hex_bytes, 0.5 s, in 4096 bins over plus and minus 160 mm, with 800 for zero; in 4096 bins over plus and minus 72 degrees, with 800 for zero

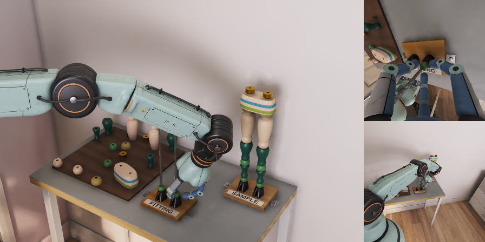R -16 820 1049, -39 88 26, 21 36 -91, 26, tips 0 -22 147, 18 10 146, -19 10 146. Camera 1620, 0 50 87, 100 1 0

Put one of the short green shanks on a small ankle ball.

77974839B79A829813BD68007C280084682880D7C882780E
